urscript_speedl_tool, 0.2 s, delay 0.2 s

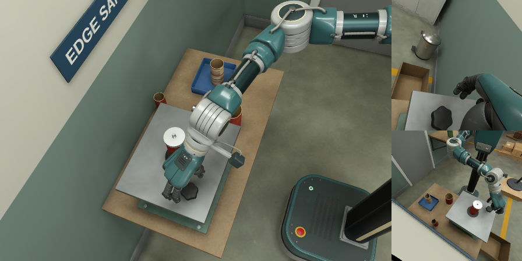R -84 779 273, -1 100 0, -74 0 -68, 72, tips 15 2 125, 24 89 125, 6 90 126, -10 40 66, -21 39 60. Base. Camera 1758, -7 87 49, 100 8 0

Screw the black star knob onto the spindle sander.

speedl(in_tool([0.000, 0.001, 0.076, 0.00, 0.00, 0.00]), a=5)
rq_move(95)
set_thumb([0.001, 0.010, 0.000])
set_index([0.000, -0.015, 0.000])
set_middle([0.000, -0.014, 0.000])
set_ring([0.000, 0.000, 0.000])
set_little([0.000, 0.000, 0.000])
set_base([0.000, 0.000, 0.00])
